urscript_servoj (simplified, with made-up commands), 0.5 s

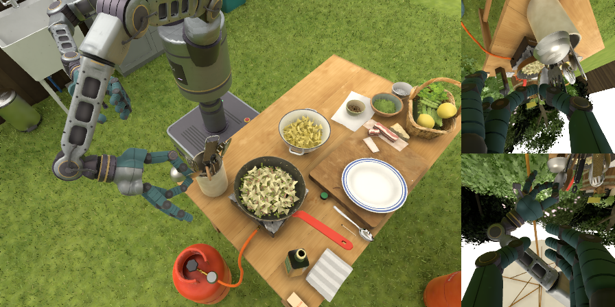R joints 31 88 72 109 -22 7 -166, 616 381 472, 7 100 0, -100 7 0, 35, tips 0 -33 232, 37 30 235, 0 30 235, -37 30 235. L joints 15 54 -14 64 -48 95 26, 558 674 305, -68 44 -58, -70 -63 34, 0, tips 0 15 229, 37 -133 229, 0 -9 231, -37 -133 229. Torso joints 155. Camera 667 1141 1091, -30 -46 -84, -73 67 -10
right: servoj([0.5356, 1.5378, 1.2524, 1.9028, -0.3881, 0.1243, -2.8980])
right: rq_move(210)
right: set_thumb([0.000, -0.033, 0.232])
right: set_index([0.037, 0.030, 0.235])
right: set_middle([0.000, 0.030, 0.235])
right: set_ring([-0.037, 0.030, 0.235])
left: servoj([0.2594, 0.9392, -0.2494, 1.1255, -0.8378, 1.6502, 0.4545])
left: rq_move(255)
left: set_thumb([0.000, 0.015, 0.229])
left: set_index([0.037, -0.133, 0.229])
left: set_middle([0.000, -0.009, 0.231])
left: set_ring([-0.037, -0.133, 0.229])
set_torso([0.155])

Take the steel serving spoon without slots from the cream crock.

right: rq_move(211)
right: set_index([0.037, 0.031, 0.234])
right: set_middle([0.000, 0.031, 0.234])
right: set_ring([-0.037, 0.031, 0.234])
left: servoj([0.1247, 0.9394, -0.2870, 1.1094, -0.9673, 1.7443, 0.5099])
left: set_thumb([0.000, -0.006, 0.219])
left: set_index([0.037, -0.124, 0.232])
left: set_middle([0.000, 0.024, 0.213])
left: set_ring([-0.037, -0.125, 0.232])
